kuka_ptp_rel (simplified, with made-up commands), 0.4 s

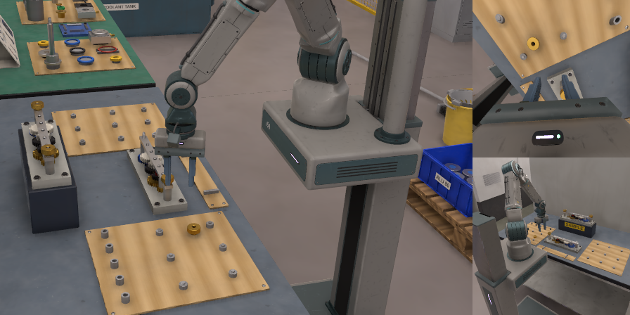R joints -49 39 -35 121 40 33 93, 461 148 100, 0 -1 -100, 95 -30 0, 42. Torso joints 580. Base. Camera 768 1485 870, -28 -84 -46, -96 29 5

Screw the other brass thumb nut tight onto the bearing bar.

PTP_REL {A1 2.79, A2 -1.88, A3 7.72, A4 -0.58, A5 -8.58, A6 -2.48, A7 -21.31}
